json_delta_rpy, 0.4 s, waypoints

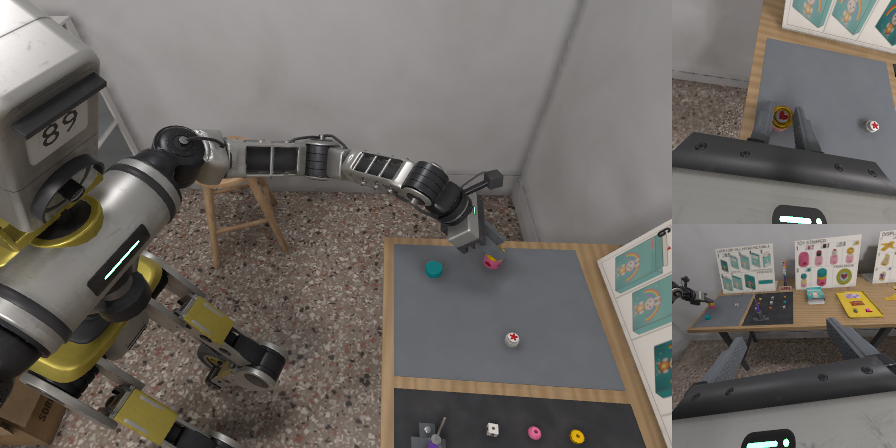R 259 -325 286, 89 34 -29, 39 -91 13, 110. L 632 342 51, 70 14 -70, 20 -98 0, 26. Base. Camera 568 -222 691, -29 60 -74, 93 37 -6

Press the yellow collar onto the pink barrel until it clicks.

{"right": {"position": {"x": 1.4, "y": 0.7, "z": -0.1}, "rotation": {"roll": -0.1, "pitch": 0.1, "yaw": 0.0}}, "left": {"position": {"x": 0.2, "y": 0.1, "z": -15.7}, "rotation": {"roll": -0.1, "pitch": 1.3, "yaw": 0.0}, "grip": 0.12}}
